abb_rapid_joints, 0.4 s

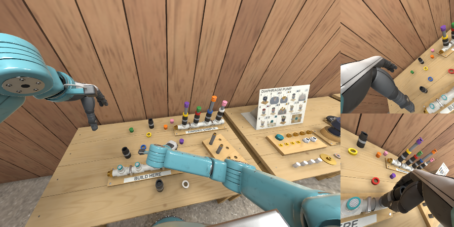R joints 37 9 -69 98 -3 -113 100, 410 -65 128, 0 -3 -100, 76 -64 2, 32, tips 15 22 124, 21 68 125, 4 69 125. L joints 79 41 -51 127 59 -109 67, 440 172 440, 0 0 -100, -100 0 0, 96, tips 15 12 123, 21 -106 124, 4 -106 125. Torso joints 399. Base. Camera 121 -15 701, 72 -13 -68, -17 -98 0
T_ROB_R: MoveAbsJ [37.1,9.0,-68.8,97.5,-3.1,-113.1,99.9], vmax, fine, tool0;
T_ROB_R: g_MoveTo 31.7;
T_ROB_R: Set_thumb [14.5,21.9,123.9];
T_ROB_R: Set_index [21.4,68.2,125.2];
T_ROB_R: Set_middle [4.2,69.0,125.0];
T_ROB_L: MoveAbsJ [78.8,41.4,-51.5,126.6,58.9,-109.5,66.7], vmax, fine, tool0;
T_ROB_L: g_MoveTo 96.0;
T_ROB_L: Set_thumb [15.2,12.0,123.1];
T_ROB_L: Set_index [21.2,-105.7,124.2];
T_ROB_L: Set_middle [4.1,-106.2,125.3];
Set_torso [399.0];
Set_base [0.0,0.0,0.0];

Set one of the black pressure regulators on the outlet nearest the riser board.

T_ROB_R: MoveAbsJ [37.9,14.0,-71.2,102.8,-0.6,-106.7,95.7], vmax, fine, tool0;
T_ROB_R: g_MoveTo 35.3;
T_ROB_R: Set_thumb [14.5,20.6,123.9];
T_ROB_R: Set_index [21.6,70.5,125.3];
T_ROB_R: Set_middle [4.0,71.1,125.0];
Set_base [-0.1,0.0,0.0];
